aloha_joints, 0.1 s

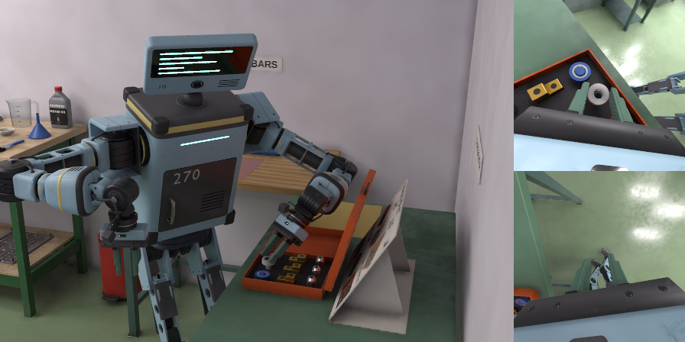R joints 105 77 -90 121 90 -89 -101, 378 -378 1006, 0 0 -100, -57 -82 0, 31. L joints 71 41 -69 109 92 -59 138, 411 44 939, -8 -71 -70, -99 12 0, 37. Torso joints 478. Base. Camera 1715 -908 1739, -78 54 -32, 57 82 0
[1.241, 0.717, -1.201, 1.909, 1.612, -1.022, 2.415, 0.34, 1.837, 1.352, -1.563, 2.119, 1.563, -1.560, -1.762, 0.28, 0.478, 0.000, 0.000, 0.000]

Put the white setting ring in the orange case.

[1.232, 0.715, -1.204, 1.901, 1.608, -1.016, 2.405, 0.26, 1.837, 1.351, -1.563, 2.118, 1.563, -1.560, -1.762, 0.28, 0.478, 0.000, 0.000, 0.000]
